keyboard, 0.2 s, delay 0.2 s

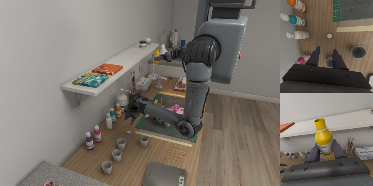R 134 431 1431, -94 26 24, 25 1 97, 42. L -69 734 1006, -22 94 26, 79 33 -51, 42. Base. Camera 888, 0 46 89, 100 0 0

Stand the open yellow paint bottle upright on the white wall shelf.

R> a33 r33 w20 q1 x3
